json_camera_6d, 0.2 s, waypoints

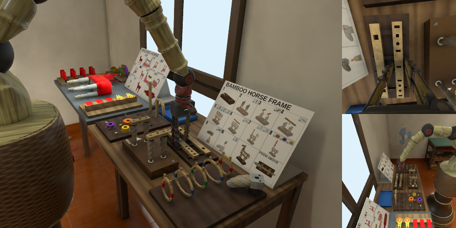R 42 110 1084, -3 91 41, -87 17 -45, 37. Base. Camera 1320, 2 -91 -42
{"arm": {"position": [0.042, 0.110, 1.084], "rotation": [0.485, 0.376, -0.789, -0.874, 0.174, -0.454], "gripper": 0.037}, "base": [0.000, 0.000, 0.000]}

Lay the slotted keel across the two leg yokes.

{"arm": {"position": [0.042, 0.109, 1.084], "rotation": [0.486, 0.376, -0.789, -0.874, 0.174, -0.454], "gripper": 0.000}, "base": [0.000, 0.000, 0.000]}
